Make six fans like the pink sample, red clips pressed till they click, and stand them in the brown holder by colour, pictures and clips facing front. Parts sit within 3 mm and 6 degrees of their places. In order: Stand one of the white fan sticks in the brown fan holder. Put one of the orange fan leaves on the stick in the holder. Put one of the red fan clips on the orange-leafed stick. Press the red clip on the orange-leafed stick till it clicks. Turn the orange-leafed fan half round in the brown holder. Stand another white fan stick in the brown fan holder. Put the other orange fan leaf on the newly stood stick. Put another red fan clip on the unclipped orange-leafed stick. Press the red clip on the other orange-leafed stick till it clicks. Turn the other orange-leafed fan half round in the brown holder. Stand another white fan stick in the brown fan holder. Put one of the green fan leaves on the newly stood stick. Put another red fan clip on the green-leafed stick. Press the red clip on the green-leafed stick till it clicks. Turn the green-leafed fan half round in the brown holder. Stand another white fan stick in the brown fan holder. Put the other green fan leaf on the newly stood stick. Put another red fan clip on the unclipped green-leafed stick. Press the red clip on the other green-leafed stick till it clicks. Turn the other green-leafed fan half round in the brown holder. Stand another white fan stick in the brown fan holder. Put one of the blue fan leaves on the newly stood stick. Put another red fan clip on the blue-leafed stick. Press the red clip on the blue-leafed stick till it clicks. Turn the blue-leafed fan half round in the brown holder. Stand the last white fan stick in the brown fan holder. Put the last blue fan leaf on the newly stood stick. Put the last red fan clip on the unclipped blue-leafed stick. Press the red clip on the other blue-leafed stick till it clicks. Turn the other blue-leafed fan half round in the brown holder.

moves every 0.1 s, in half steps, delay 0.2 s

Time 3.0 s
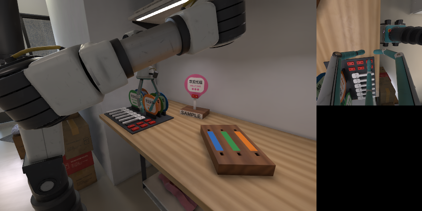C518 R481561413493600495401492490033t500477699i520511699m480511699e531484337

Re499496498
R496500501e498494501
Re497488499
Re497488499
Re499484498
Re497482497
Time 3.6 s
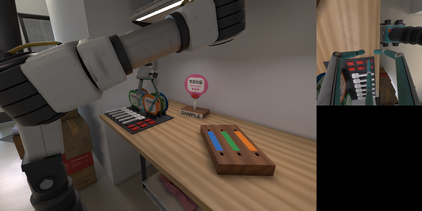C518 R481561414493600495401492490033t500477699i520511699m480511699e531482338

Re497480497
Re497478497
Re497478499
Re497474499
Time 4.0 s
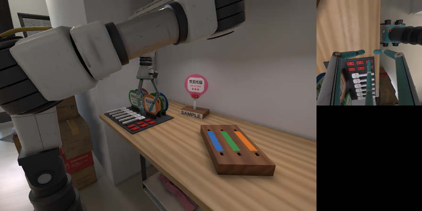C518 R481561414493600495401492490033t500477699i520511699m480511699e530479337

Re497472499
R497500499500500500500e496470501
Re496470501
Re498474501
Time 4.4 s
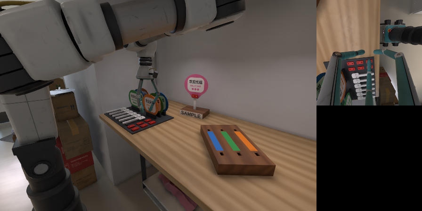C518 R481561414493600495401492490033t500477699i520511699m480511699e529475338

Re499474503
R496498501e499474503
R496498501e499472503
Re499474504
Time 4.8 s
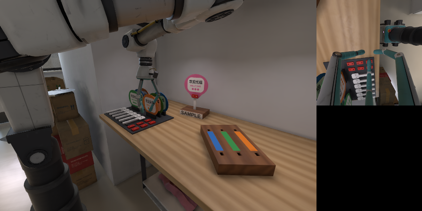C518 R481561413493600495401492490033t500477699i520511699m480511699e529470338

Re499472504
Re501478502
hold
Re501482502
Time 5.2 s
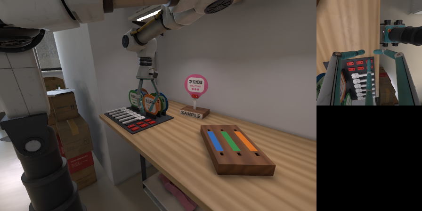C518 R481561414493600495401492490033t500477699i520511699m480511699e528465339

R498496501e499482503
R498494501e500480500
hold
Re500492500
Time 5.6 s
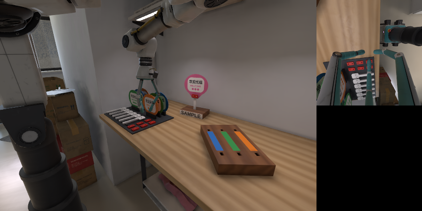C518 R481561413493600495401492490033t500477699i520511699m480511699e528462340

hold
hold
hold
hold
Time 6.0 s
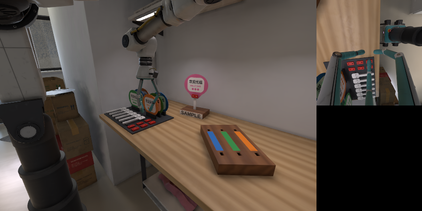C518 R481561413493600495401492490033t500477699i520511699m480511699e528460340

B500501500
B502509503
B506523506
B509538510
B512550513
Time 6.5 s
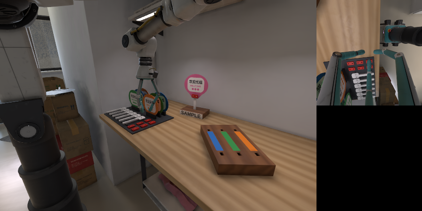C518 R481561414493600495401492490033t500477699i520511699m480511699e528460342

B514558516
B515560517
B513556516
B512548514
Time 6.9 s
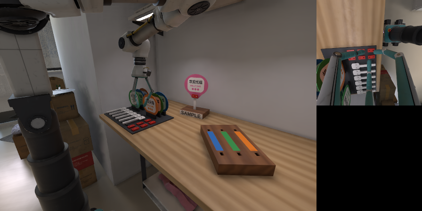C518 R470561435493600495401492486033t500477699i520511699m480511699e519460366

B509536511
B506521507
hold
hold
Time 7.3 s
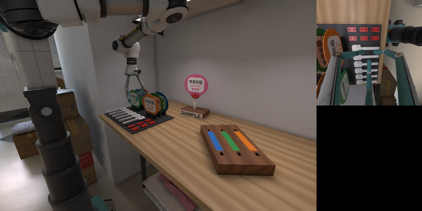C518 R457561458494600494402493483033t500477699i520511699m480511699e511460388

hold
hold
hold
hold
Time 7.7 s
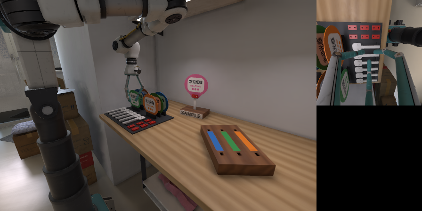C518 R458561458493600495402492482033t500477699i520511699m480511699e511460388

hold
hold
hold
hold
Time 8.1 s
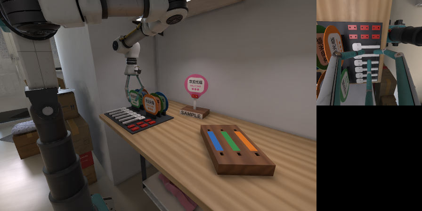C518 R457561459493600494402492482033t500477699i520511699m480511699e510460390

R500518500 B500500500
R503540501
R506572500
R507592502
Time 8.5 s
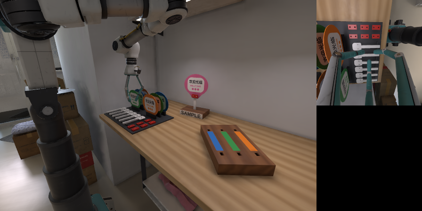C518 R457561459493600495402492482033t500477699i520511699m480511699e510461390

R508600499
R506596500e496558508
R502578499e494546508
R500558500e496534506
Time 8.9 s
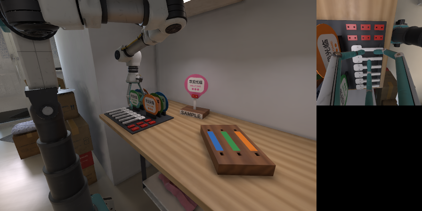C518 R458574459493600494402492482033t500477699i520511699m480511699e510469391

R498534501e497522503
Re500508500
hold
hold
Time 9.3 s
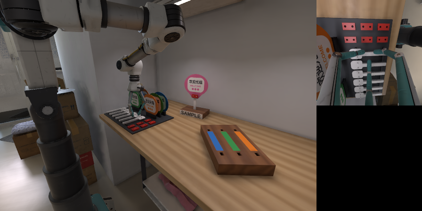C518 R459585459493600494402492482033t500477699i520511699m480511699e509475393

hold
hold
R497498499
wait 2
R497512503
R496524506499500498500
